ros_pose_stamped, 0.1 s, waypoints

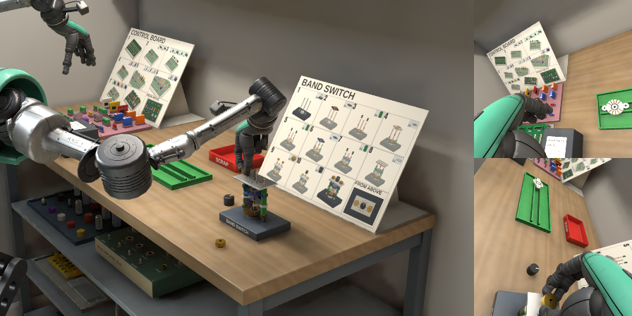R 348 -618 975, 0 0 -100, 81 59 0, 12, tips 17 34 124, 24 61 125, 5 62 125, -10 41 58, -22 41 53. L 507 -67 1127, 0 0 -100, -100 0 0, 96, tips 15 12 123, 21 -106 124, 4 -106 125, -13 -107 122, -28 -104 102. Base. Camera -988 -1151 1525, 87 36 -34, 39 -92 1
right_pose: {position: {x: 0.3480, y: -0.6185, z: 0.9747}, orientation: {x: -0.452, y: -0.892, z: -0.002, w: 0.000}}
right_gripper: {position: 0.0123}
right_thumb: {thumb_x: 0.0167, thumb_y: 0.0343, thumb_z: 0.1241}
right_index: {index_x: 0.0242, index_y: 0.0611, index_z: 0.1251}
right_middle: {middle_x: 0.0055, middle_y: 0.0620, middle_z: 0.1248}
right_ring: {ring_x: -0.0099, ring_y: 0.0408, ring_z: 0.0576}
right_little: {little_x: -0.0217, little_y: 0.0406, little_z: 0.0526}
left_pose: {position: {x: 0.5067, y: -0.0673, z: 1.1271}, orientation: {x: -0.707, y: 0.707, z: 0.000, w: 0.000}}
left_gripper: {position: 0.0960}
left_thumb: {thumb_x: 0.0150, thumb_y: 0.0120, thumb_z: 0.1231}
left_index: {index_x: 0.0211, index_y: -0.1057, index_z: 0.1242}
left_middle: {middle_x: 0.0039, middle_y: -0.1062, middle_z: 0.1253}
left_ring: {ring_x: -0.0126, ring_y: -0.1069, ring_z: 0.1215}
left_little: {little_x: -0.0282, little_y: -0.1044, little_z: 0.1022}
base: {forward: 0.0000, left: 0.0000, turn_left: 0.000}

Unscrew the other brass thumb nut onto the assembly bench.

right_pose: {position: {x: 0.3476, y: -0.6182, z: 0.9747}, orientation: {x: -0.453, y: -0.891, z: -0.001, w: 0.002}}
right_gripper: {position: 0.0001}
right_thumb: {thumb_x: 0.0137, thumb_y: 0.0493, thumb_z: 0.1191}
right_index: {index_x: 0.0229, index_y: 0.0534, index_z: 0.1232}
right_middle: {middle_x: 0.0057, middle_y: 0.0552, middle_z: 0.1221}
right_ring: {ring_x: -0.0100, ring_y: 0.0410, ring_z: 0.0568}
right_little: {little_x: -0.0215, little_y: 0.0410, little_z: 0.0513}
left_pose: {position: {x: 0.5061, y: -0.0666, z: 1.1277}, orientation: {x: -0.707, y: 0.707, z: 0.000, w: 0.000}}
base: {forward: -0.0003, left: 0.0009, turn_left: 0.001}
